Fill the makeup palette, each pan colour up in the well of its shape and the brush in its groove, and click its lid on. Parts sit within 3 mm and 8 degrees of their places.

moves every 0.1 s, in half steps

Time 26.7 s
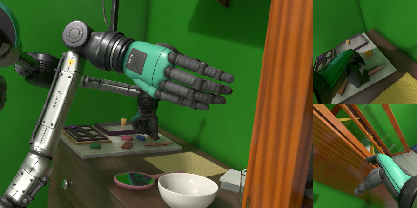C513 R527526448596519520520504402096t515488623i521606624m504606625r487607622l472604602e447592438 L513618665530595513541499409006t518468607i518439608m506457574r490460566l479461560e424564634

L525504492502486499500m500500501
L516504494502492499500i500499500m500500501
L509502498502496499500
hold
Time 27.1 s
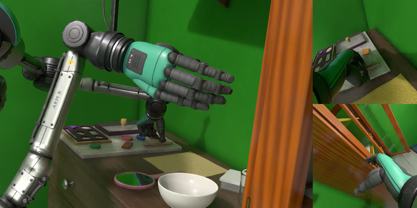C513 R527526448596519520520504402096t515488623i521606624m504606625r487607622l472604602e447592438 L517619664530594516548500413005t518467607i518439607m506457575r490460566l479461560e430566630

hold
hold
hold
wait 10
L501510502
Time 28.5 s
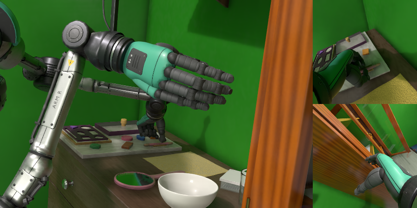C513 R527526448596519520520504402096t515488623i521606624m504606625r487607622l472604602e447592438 L517619664530594516548500412005t518467607i518439607m506457575r490460566l479461560e430566630

L503520503502500499500
L501524502
L498518501
L500510500
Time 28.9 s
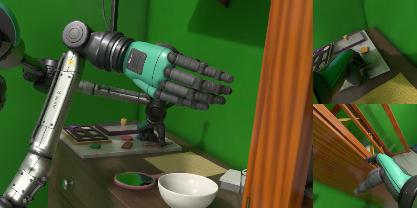C513 R527526448596519520520504402096t515488623i521606624m504606625r487607622l472604602e447592438 L517623664531594517548500412004t518467606i518439607m506457575r490460566l479461560e430567629

hold
L498508501i500500501
Lt499499501i500502501
Lt499496501i500504501
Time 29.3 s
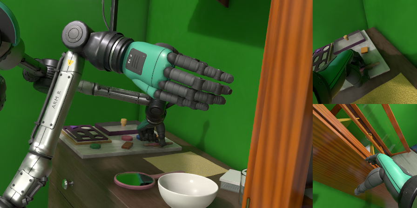C513 R526526448596519520520504402096t515488623i521606624m504606625r487607622l472604602e447592438 L517623664531594517548500412004t518466606i518440608m506457575r490460566l479461560e430567628

Li500505501
Li500505500
Li501505500
Lt500502500i500501500
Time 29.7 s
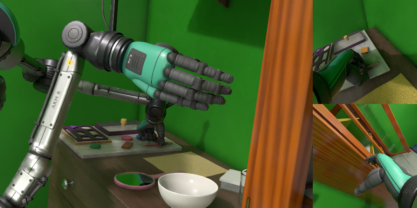C513 R526526448596519520520504402096t515488623i521606624m504606625r487607622l472604602e447592438 L517623665531594517548500413000t518464606i519443608m506457575r490460566l479461560e430567629

L500510500t500499498i501503498m500500498r500500499l500500499
Lt500495497i501506497m500500497r500500497l501500497
Lt500494497i501506497m500500497
Lt500493497i501507497m500500497r500500497l501499497
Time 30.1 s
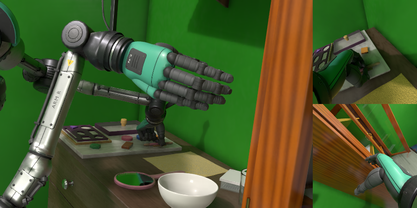C513 R526525448596519520520504402096t515488623i521606624m504606625r487607622l472604602e447592438 L517623665531594517549500413000t518465605i519444607m506457571r490460563l479461557e430567628

Lm500500497r500500497
Lm500500497l500500498
Lm500500497r500499497l500500498
L502506499
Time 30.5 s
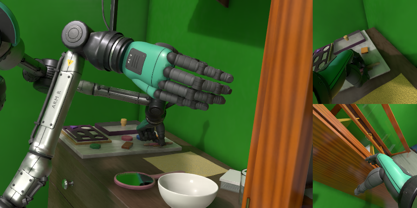C513 R526525448596519520520504402096t515488623i521606624m504606625r487607622l472604602e447592438 L517623665531594517549500413000t518465605i519444607m506457568r490459559l478460554e430567628

L502498499m500500497r500499497l500499498
L499486498500504500500
L490470501500514500500t501493497i501506497m500500497r500499498l500499498
L477462504500522500500t500496498i500504498m500499498l500499498
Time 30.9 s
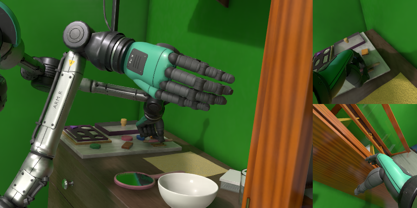C513 R527526448596519520520504402096t515488623i521606624m504606625r487607622l472604602e447592438 L516619665532594515542500409000t518465606i519444608m506456564r490458557l478459552e428566631

L461468505499530498500t500496499r500498499e429470549
L446478505500534500500t500496498i501504498e413460552
L437486504500536500500t500495498i501505498
L436490506498536501500t501494497i501506497m500499499
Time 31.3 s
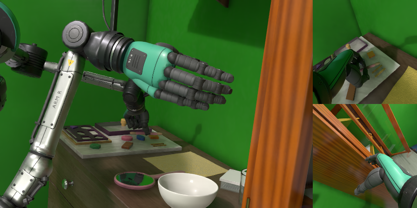C513 R527525448596519520520504402096t515488623i521606624m504606625r487607622l472604602e447592438 L504615665535594507518501402000t518465606i519445608m506456563r490457556l478458551e410558641

L436494506498538501500t501493496
L437496504500538500500t501492496i502507496
L436496503500536500500
L435496504498536501500i501508496
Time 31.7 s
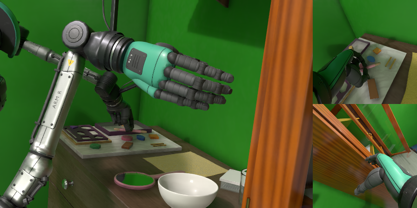C513 R527525448596519520520503402096t515488623i521606624m504606625r487607622l472604602e447592438 L490614666535594498491501400000t518464606i520445608m506455563r490457556l478458551e393542647

L436498506497536500500t500492496
L439498506499536498500
L437498504500538500500
L436498506500538500500t501493497i502507495r500500499
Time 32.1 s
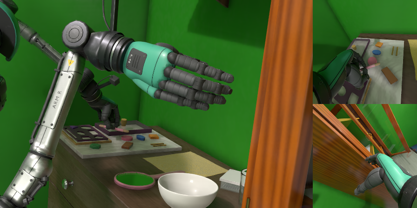C513 R527526448596519520520504402096t515488623i521606624m504606625r487607622l472604602e447592438 L477614667533594488464501407000t517464606i518444609m506455563r490457556l478458551e383522646

L436500506498536501500i502508495
L437500504498536501500t502492496
L437500504500536500500t501492496i501508495
L437500504500536500500t500494497i500506496
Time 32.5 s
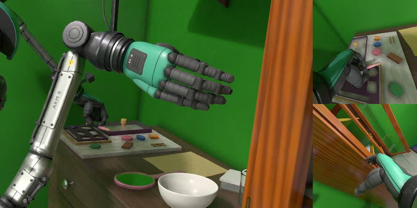C513 R527526448596519520520504402096t515488623i521606624m504606625r487607622l472604602e447592438 L463614667528594480440501420000t518464606i519445608m506455563r490457556l478458551e377511642

L437500504500536500500t500495498i500505497
L437502504500536500500t501496498
L439504503500536500500i501504497m500501501r500500501l501500501
L443504502498534501500m500501502
